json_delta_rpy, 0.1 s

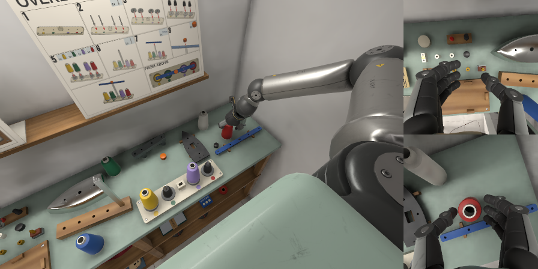R 540 -471 95, 41 -11 -91, -25 -97 1, 51, tips 0 -35 145, 23 33 146, 0 33 147, -23 33 147. L 561 439 152, 29 -4 -95, -14 -99 0, 39, tips 0 29 145, 23 -28 146, 0 -28 146, -23 -28 147. Base. Camera 119 -41 753, 53 -34 -78, -54 -84 0

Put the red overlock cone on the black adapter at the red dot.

{"right": {"position": {"x": 0.0, "y": -0.1, "z": -0.7}, "grip": 0.33, "thumb": {"thumb_x": 0.0, "thumb_y": 1.2, "thumb_z": 0.0}, "index": {"index_x": 0.0, "index_y": -1.2, "index_z": 0.0}, "middle": {"middle_x": 0.0, "middle_y": -1.7, "middle_z": 0.0}, "ring": {"ring_x": 0.0, "ring_y": -1.3, "ring_z": 0.0}}, "left": {"grip": 0.32}}
